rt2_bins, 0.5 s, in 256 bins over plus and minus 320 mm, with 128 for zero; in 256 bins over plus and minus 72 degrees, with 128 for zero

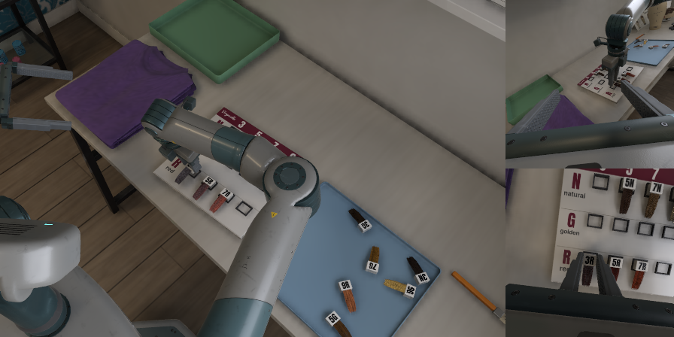R 520 223 54, 24 2 -97, 4 -100 -1, 27. L 371 458 258, 74 -58 -34, -65 -75 -14, 128. Base. Camera 100 -334 1103, 42 34 -84, 66 -75 2

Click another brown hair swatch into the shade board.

0 128 128 120 128 128 128 255 128 128 128 128 128 128 0 128 128 128
